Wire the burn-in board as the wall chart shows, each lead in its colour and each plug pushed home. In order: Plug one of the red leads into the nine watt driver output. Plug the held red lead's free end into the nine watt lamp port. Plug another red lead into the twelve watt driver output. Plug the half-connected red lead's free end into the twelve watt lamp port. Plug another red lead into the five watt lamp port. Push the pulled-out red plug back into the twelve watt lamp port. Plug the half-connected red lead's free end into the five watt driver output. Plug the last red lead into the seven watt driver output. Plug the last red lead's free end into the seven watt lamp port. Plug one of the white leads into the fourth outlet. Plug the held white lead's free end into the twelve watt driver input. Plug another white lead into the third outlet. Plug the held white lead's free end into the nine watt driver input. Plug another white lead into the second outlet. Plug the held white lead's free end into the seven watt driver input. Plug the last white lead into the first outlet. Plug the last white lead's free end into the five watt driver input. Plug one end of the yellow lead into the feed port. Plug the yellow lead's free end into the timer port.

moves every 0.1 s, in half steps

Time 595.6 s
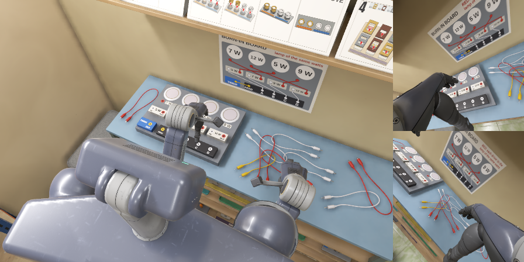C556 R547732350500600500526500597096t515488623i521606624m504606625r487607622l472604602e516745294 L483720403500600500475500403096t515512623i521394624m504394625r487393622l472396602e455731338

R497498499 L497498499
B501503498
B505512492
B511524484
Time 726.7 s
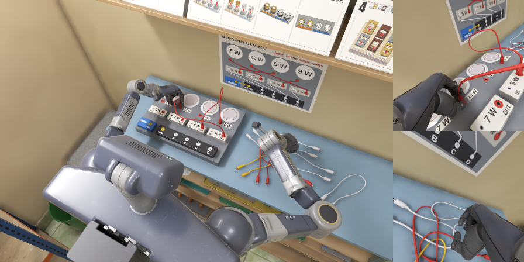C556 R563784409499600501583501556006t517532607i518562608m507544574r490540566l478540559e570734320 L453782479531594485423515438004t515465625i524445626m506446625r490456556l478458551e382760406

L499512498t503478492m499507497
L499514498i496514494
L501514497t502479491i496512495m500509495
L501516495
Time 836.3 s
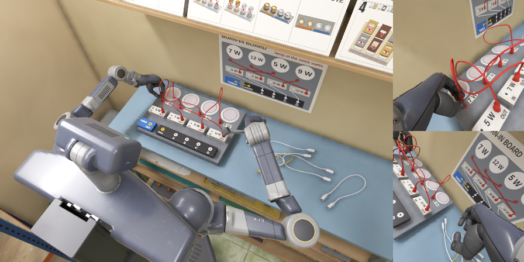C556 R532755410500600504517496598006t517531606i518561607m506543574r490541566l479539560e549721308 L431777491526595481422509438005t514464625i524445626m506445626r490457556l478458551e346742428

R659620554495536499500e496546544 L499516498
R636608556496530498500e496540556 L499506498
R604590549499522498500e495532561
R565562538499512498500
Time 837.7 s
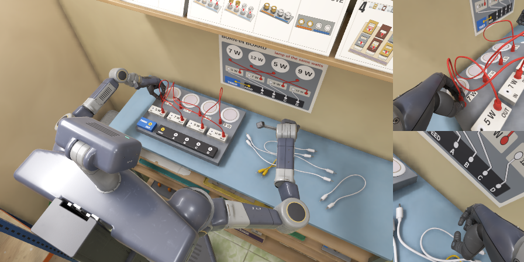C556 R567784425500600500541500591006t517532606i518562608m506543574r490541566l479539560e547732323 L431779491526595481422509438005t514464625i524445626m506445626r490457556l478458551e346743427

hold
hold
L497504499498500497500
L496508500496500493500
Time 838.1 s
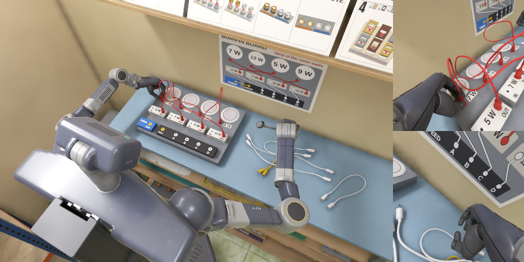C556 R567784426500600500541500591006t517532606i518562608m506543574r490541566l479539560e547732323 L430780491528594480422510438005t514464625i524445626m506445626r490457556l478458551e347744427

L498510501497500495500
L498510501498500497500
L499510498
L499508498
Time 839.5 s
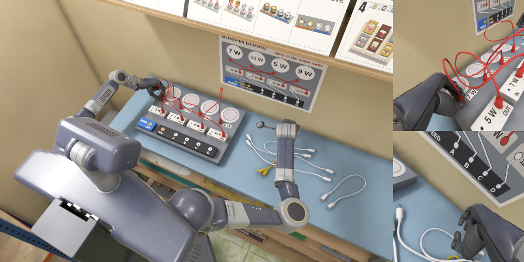C556 R567784426500600500541500591006t517532606i518562608m506544574r490541566l479539560e547732323 L430782492530593479423511438004t514464624i524444626m506445625r490457556l478458551e348746426

L498514497t503479492i497514495
L498516497i496515494
L500518496
L501518495
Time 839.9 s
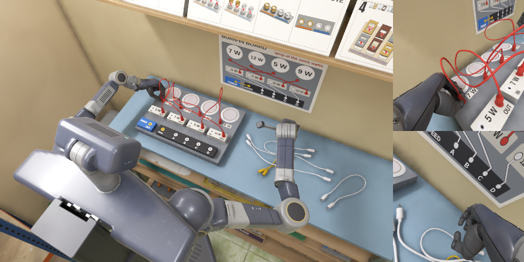C556 R566784426500600500541500591006t517532606i518562608m506543574r490541566l479539560e547732323 L430783492530593479423511437001t514461624i524446626m505446625r490457556l478458551e348747426

L501518495
hold
hold
L501514495
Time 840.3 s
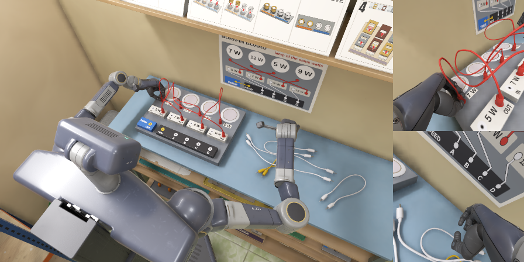C556 R566784426500600501541500591006t517532606i518562608m506543574r490541566l479539560e547732323 L430783492531593480423512437001t514461624i524445626m505446625r490457556l478458551e348747425

L501510495
L501504495
L501500495
hold
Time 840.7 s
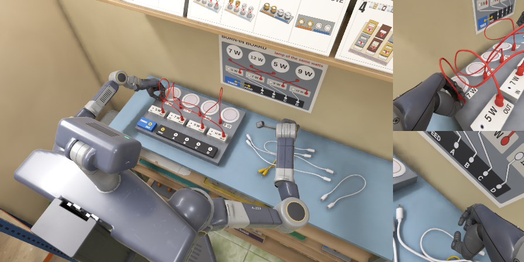C556 R566784426500600500541500591006t517532606i518562608m506544574r490541566l479539560e547732323 L430783492530593479423511438001t513461624i524444626m505446625r490457556l478458551e348747426

L501500495
hold
hold
L503502493t502489496i498509497m500506497
L504502491t500498500i500502500m500501500
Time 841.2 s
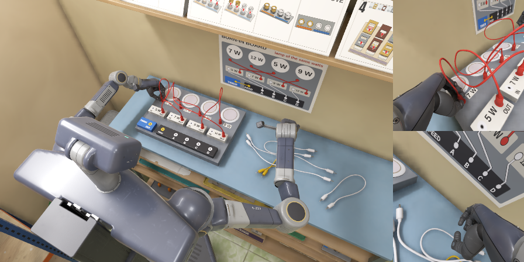C556 R566784426500600500541500591006t517532606i518562608m506543574r490541566l479539560e547732323 L430783492530593479423511438002t513461624i524444626m505445625r490457556l478458551e348747425

Lt500501500i500499500m500499500
L503504493t500503500i500497500m500497500
Lt500503500i500496500m500496500
L502500496498500501500t501506500i499492499m500493500r500501502l500501501
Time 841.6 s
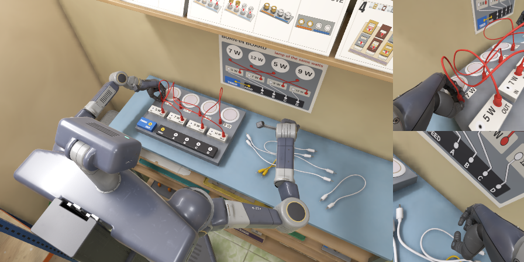C556 R566784426500600500541500591006t517532606i518562608m506543574r490541566l479539560e547732323 L430784491530593479423511438006t513464624i525442627m504443625r490457556l478458551e348748425

L502490499493500504500t502508500i499492499m501491500r500503503
L501482502490500506500t502505500i499495499m502494500r500502506l501502505
L501480502489500509500r500501504l501501504
L501482502491502508500m501500500r500500503
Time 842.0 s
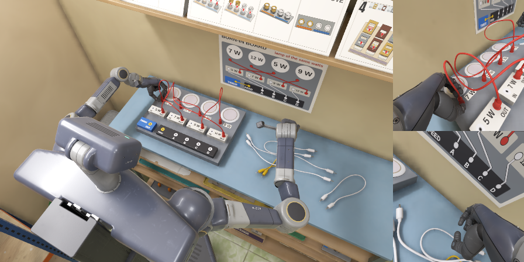C556 R567784426500600500541500591006t517532606i518562608m506543574r490541566l479539560e547732323 L431782491526593473422504437021t515471624i524435625m506434625r490460560l478460554e349743429

L500488500i500501500r500500502l500501504
L500496500498500501500r500500502l500501504
L499498498r500500502
Lt500497500i500504500m500504500r500500503e499492503
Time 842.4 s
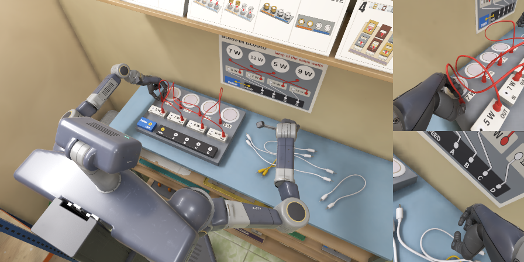C556 R567784426500600500541500591006t517532606i518562608m506543574r490541566l479539560e547732323 L431780491524592470422500438021t515471624i524435625m506435625r490460564l478461559e351741430

Lt500496500i500505500m500505500
Li500505500m500505500
Lt500497501i500506500m500505500
Lt500497501i500506500m500505500
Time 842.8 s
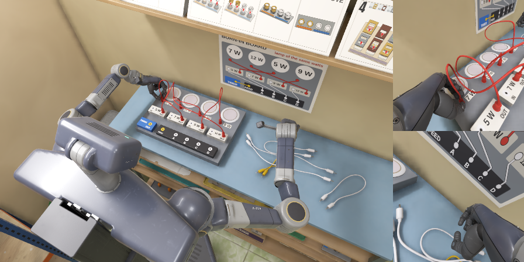C556 R567784426500600500541500591006t517532606i518562608m506544574r490541566l479539560e547732323 L431780491524592470422500438012t515467624i524441626m506440625r490460566l478461559e350741431

Lt500496500i500506500m500505500
Lt500494500i500506500m500501500
Lt500498499i500502499m500502499
Lt501492497i499503498m500505497r500500499
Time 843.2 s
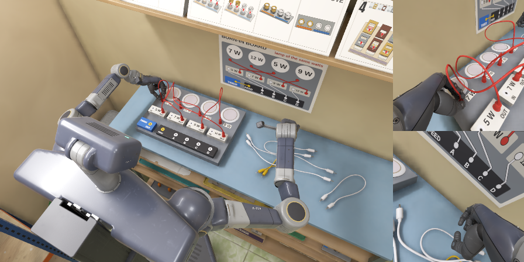C556 R566784426500600500541500591006t517532606i518562608m506543574r490541566l479539560e547732323 L431780491524592470422500438004t515464625i524448626m507443626r490460566l478461559e350741431

Lt501488495i499504497m499508496r500500497l501500497
Lt501490497i499503499m499507497
Lt501489496i499503499r500500497
Lr500500497l501499497
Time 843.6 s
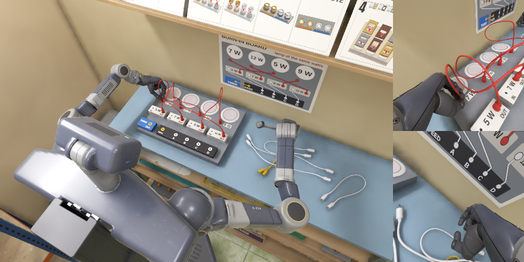C556 R566784426500600500541500591006t517532606i518562608m506543574r490541566l479539560e547732323 L431780491524592470422500438001t516462624i523449624m506444625r490460563l479461557e350741431

hold
Lr500500497
Lr500500497l500500498
hold
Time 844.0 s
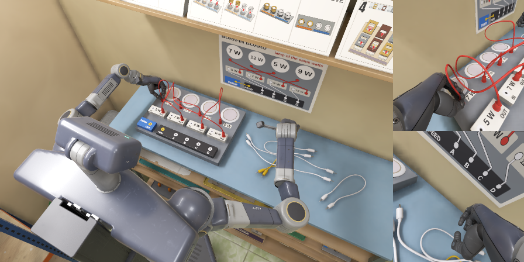C556 R567784426500600500541500591006t517532606i518562608m506544574r490541566l479539560e547732323 L431780491524592470422500438001t516462624i523449624m506444625r491460559l479460553e350741431

L499500498t501488496i499504498m500507497r499499498l500500498
L499504498t501487495l500499499
L499506498m500508496l500499499
L499510498t501486495i499505498r500499499
L501514497t501484494m499510496l500499499
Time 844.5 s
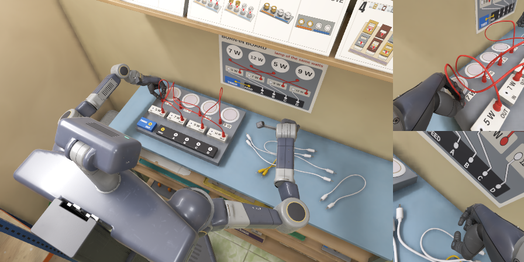C556 R567784426500600500541500591006t517532606i518562608m506543574r490541566l479539560e547732323 L431780491524592470422500438000t516461623i523449624m507443625r490459557l479459552e350741431

L501518497t501482493i498507497m499511495r500499499
L499518498t501481493r500499499
L498520497t500484494i498505498m499509496r500498499
L498522497t500486495i499505498r500499500
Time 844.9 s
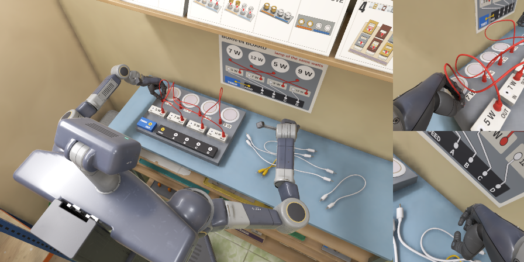C556 R566784425500600501541500591006t517532606i518562608m506543574r490541566l479539560e547732323 L431781491524592471422501438000t517461623i523450624m506443625r490458556l478458551e351741430

hold
L499522498t499492498i500502500m500506498r500500502l500500501
Lt499496499i499500500m501504498r500501503l501501503
hold
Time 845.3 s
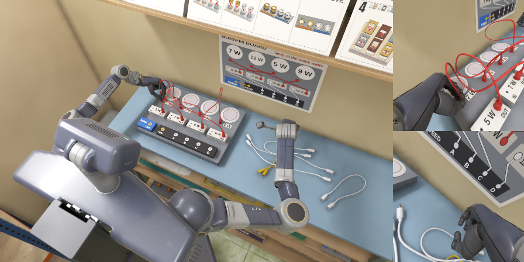C556 R566784425500600501541500591006t517532606i518562608m506543574r490541566l479539560e547732323 L431781491524592471422501438000t518461624i523449625m506443625r490458558l479459553e351742430

Lr500501503l501501503
hold
Lt498495499
L501516497r500500501
L501510497
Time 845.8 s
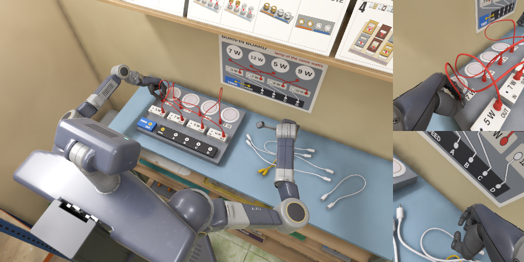C556 R566784425500600501541500591006t517532606i518562608m506543574r490541566l479539560e547732323 L431781491524592470422500438001t518462624i523448625m507443625r490459561l479460555e351742430

L501504497t498494498i500502499m499505498
L499498498t499492498i500503499m499506498
L499496498
L501496497t499494498i499502499m500504498r500500499
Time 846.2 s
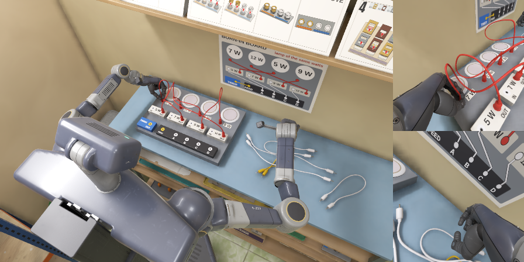C556 R567784426500600500541500591006t517532606i518562608m506544574r490541566l479539560e547732323 L431780491523592470422500438001t517462624i524448625m506443626r490459561l479460555e351741431

Lt499493498m500505498
Lt499492497i499503499
Lt499491497m500506497r500500499l500500499
R499508498 Lt499493497i500502499m500505497
R499522498 L501496497t499500499i500495500m500499499r500500502l500500502
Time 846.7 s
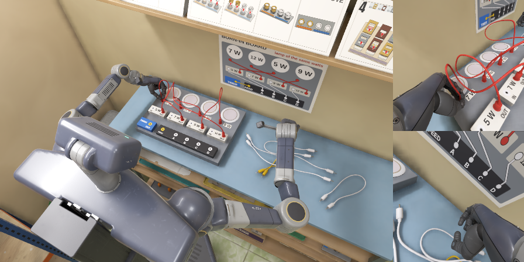C556 R567784426500600500541500591006t517532606i518562608m506543574r490541566l479539560e547732323 L431780491523592470422500438001t517462624i523448625m506443626r490459560l479460555e350741430

R499540498 Lt498509501i502487501m500492500r500502503l500500502
R499556498 L497496499t499512501i502486501m500490500r500502504
R499558498e492524510 L490490511t499511501i500489501m500491501r500501503l500500502
R499542498 L476476526t500505500i499495500m500496500
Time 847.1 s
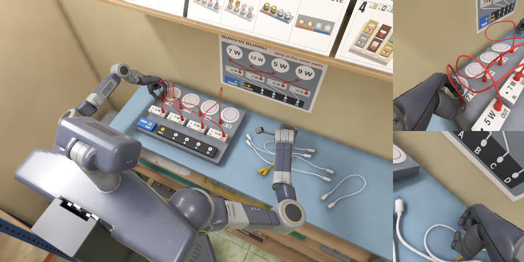C556 R567796426500600500541500591006t517532606i518562608m506544574r490541566l479539560e545738324 L430779492524592470422500438023t515472625i525435625m506434625r491461564l478460557e351741431

R497522499t500504500i500495500 L471462525r500500502l500500502
R498508497 L471450506r500499501e487470506
R498502497t500504500 L467444480l500501501
Ri500495500 L457448451
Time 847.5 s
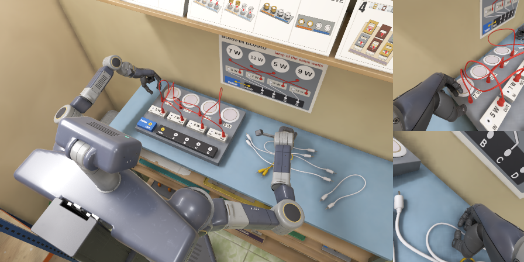C556 R567798426500600501541499591000t517536606i518558608m506543574r490541566l479539560e545739324 L423769494524593470422500438026t515474624i524433625m506433625r490460566l478460559e347735431

L454454439
Rt500501500i500495500 L458460441e451496464
Rt500502500i500495500 L470472455
Rt500502500 L486484476
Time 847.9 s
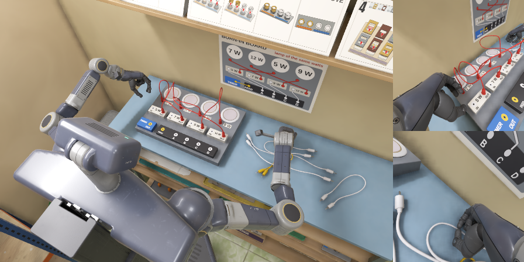C556 R566798426500600501541499591000t517537606i519554608m506543574r490541566l479539560e545739324 L415760482524593471422500437026t515474624i524433625m506433625r491459566l478461559e336735423

Rt500504500i500496500 L495494491
Rt500504500i501496499 L498498497
Rt500505500i501496499
Rt500502499i500498499
Rt501505497i501495497m500500498r500500498l500500498
Rt501508495i501492495m501500497r500500497l501500497
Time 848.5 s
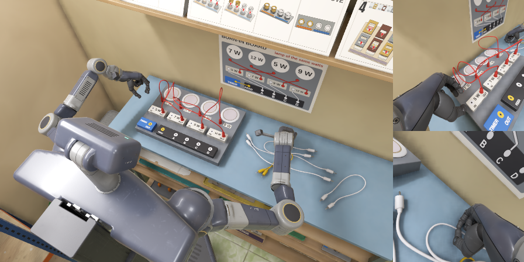C556 R566798426500600501541499591000t517539607i519553608m506543574r490541566l479539560e545739324 L414760481524592470422500438026t515474624i524433625m506433625r491459566l478461559e335735423

Rm501500497r500500497
Rm500500497r500500497l501501497
R501500497m500500497r500500497 L498498497t500499500
R501486497m500500497r500500497l500500498 L493494485i500501500m500501500
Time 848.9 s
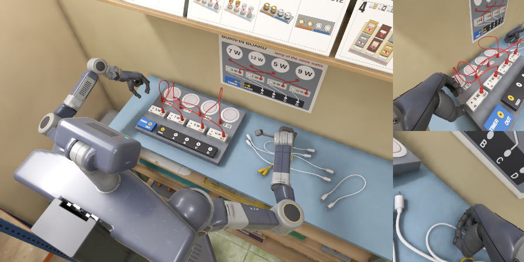C556 R566798426500600501541499591000t517539607i519552608m506543570r490540562l479540556e545739324 L414760481524592470422500438026t515474624i524433625m506433625r491459566l478461559e335735422

R500464496m500500497r500500497l500500498 L483490468
R493430488m500500497l500500498 L469482444
R487400478m500500497r500501497l500501498e517452478 L460474422e455504445
R480378463502496499500m500500497l500501498e517442462 L463472403e453504437
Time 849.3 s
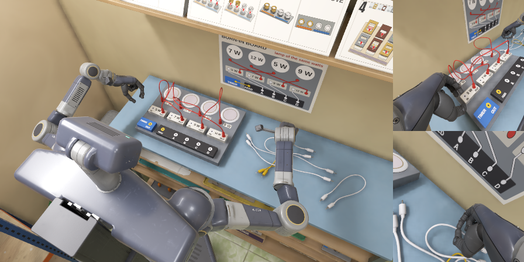C556 R565784424500600501541499591000t517539607i519552608m507544566r490541559l479540553e547733321 L408756470524593470422500437024t515473624i524434625m506434625r491459566l478461559e328736414

R472366449505490497500m500501498e512446446 L479474396e461508439
R463362446511482496500m500501498r499501499l500501499e506454436 L516478399497500499500e479508461
R458362450517474497500e499464436 L555484409496500498500e496504489
R459364464523466495500m500501499r500501499e495476445 L589492419496502498500e513498522
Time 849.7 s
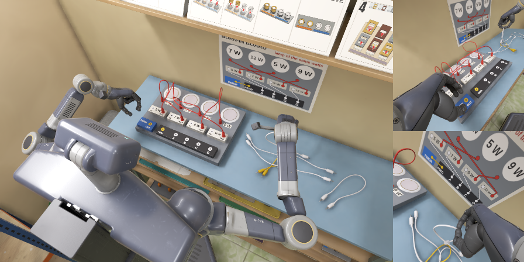C556 R557754413503599510529490595000t517539607i519552608m507545563r490542557l478541551e548723306 L411751448525592470422500437024t515473624i524434625m506434625r491459566l478461559e322738404

R462364476529458494500r500501499e492492460 L610498427496502498500e528492551
R466366486536450497500e495510480 L618500432495500496500e543486567
R469368491540446501500e497524502 L619500433495500496500e556484578
R469380488541444506500e498532520 L618500432496500498500e573482587
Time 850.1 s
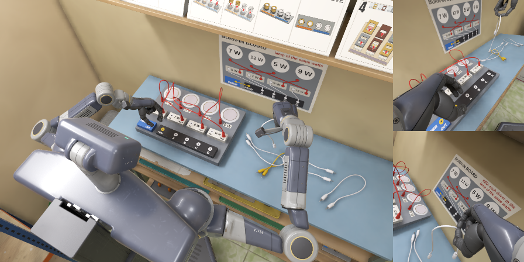C556 R549724410498594535494465593000t517539607i519552608m507545562r490543556l478542551e547724301 L436751432526591467422500438024t515473624i524434625m506434625r491459566l478461559e331735418

R469402488537446508500e501534532 L618498432498498497500e589480586
R471436487534454510500e499538533 L619498433497498495500e608480582
R469464488528462511500 L617500434497500495500e623484573
R470484490520470509500 L616500433498500497500e637486560
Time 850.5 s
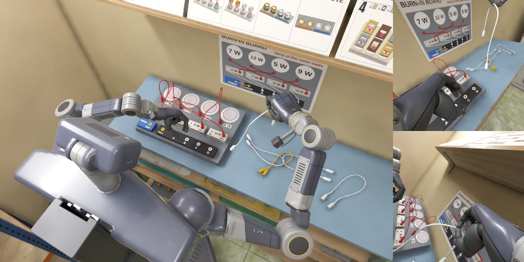C556 R543709409479583552469444577000t517539607i519552608m507545562r490543556l478542551e547731307 L460751419528589465422500438024t515473624i524434625m506434625r491459566l478461559e355730437

R474496488514478508500 L616498433498498497500e643488544
R478500483509486507500 L617500434498498497500e645490527
R483500480504494502500 L618504440495500496500e642492508
R486498480 L619514454e627502494
